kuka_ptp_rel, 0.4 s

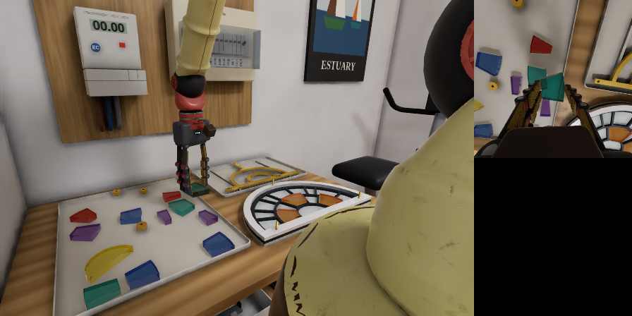R joints 20 24 34 85 -2 35 -11, 588 -209 80, 1 -2 -100, -13 -99 2, 52. Torso joints 292. Base. Camera 92 251 361, 57 -76 -30, -80 -60 0

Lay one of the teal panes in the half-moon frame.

PTP_REL {A1 10.72, A2 -4.07, A3 1.67, A4 4.93, A5 -0.05, A6 -2.93, A7 -15.26}
GRIP(47.2)
